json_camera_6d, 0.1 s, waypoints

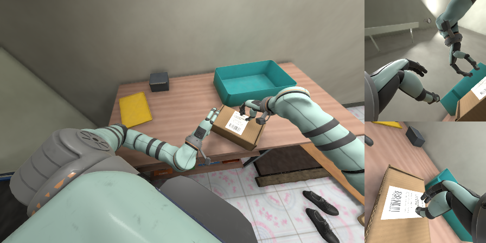R 282 -24 545, 6 57 82, -32 -77 55, 20, tips 13 23 104, 18 55 104, 4 57 105. L 127 -11 492, 55 -46 70, -18 76 63, 60, tips 12 -3 105, 18 -75 105, 4 -76 106. Base. Head 33 50. Camera 1364, -7 -56 -82
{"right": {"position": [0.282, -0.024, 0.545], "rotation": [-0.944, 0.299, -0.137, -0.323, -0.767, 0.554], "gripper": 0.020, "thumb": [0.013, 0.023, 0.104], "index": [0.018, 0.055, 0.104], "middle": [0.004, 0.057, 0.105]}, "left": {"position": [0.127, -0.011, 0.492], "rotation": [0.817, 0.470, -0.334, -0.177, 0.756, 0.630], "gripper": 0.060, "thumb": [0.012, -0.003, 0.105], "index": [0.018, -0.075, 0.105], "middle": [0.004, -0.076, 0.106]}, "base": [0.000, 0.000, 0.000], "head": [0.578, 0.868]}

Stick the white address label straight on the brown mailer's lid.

{"right": {"position": [0.279, -0.029, 0.569], "rotation": [-0.942, 0.305, -0.140, -0.330, -0.768, 0.548], "gripper": 0.010, "thumb": [0.013, 0.033, 0.101], "index": [0.018, 0.049, 0.103], "middle": [0.004, 0.053, 0.104]}, "left": {"position": [0.127, -0.011, 0.493], "rotation": [0.816, 0.471, -0.334, -0.178, 0.755, 0.631], "gripper": 0.060, "thumb": [0.012, -0.003, 0.105], "index": [0.018, -0.076, 0.105], "middle": [0.004, -0.076, 0.106]}, "base": [0.000, 0.000, 0.000], "head": [0.576, 0.868]}
